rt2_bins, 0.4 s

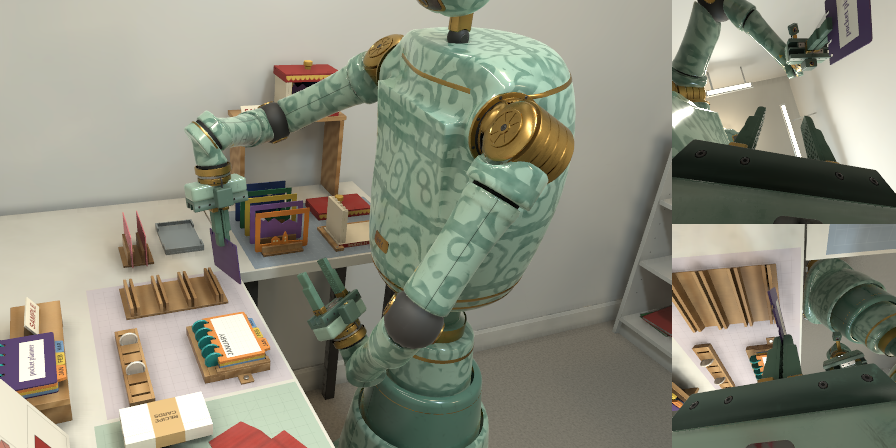R 425 -147 936, -10 16 -98, -97 -23 6, 2. L 274 -19 917, 41 -44 80, 83 55 -12, 50. Base. Camera 628 980 1546, -33 -83 -44, -94 33 8

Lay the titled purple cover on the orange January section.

0 106 160 145 187 153 176 255 128 128 128 128 128 128 138 128 128 128
